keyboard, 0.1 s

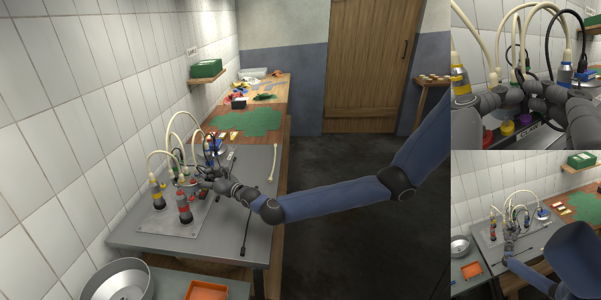R -156 579 891, -69 2 72, 72 8 69, 2, tips 0 -15 159, 15 5 161, -15 14 161. Base. Camera 701, -5 47 88, 99 12 0

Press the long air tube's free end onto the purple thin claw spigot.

> f2 x2 thumb 0 2 -2 index 0 -3 -2 middle 0 -2 -1
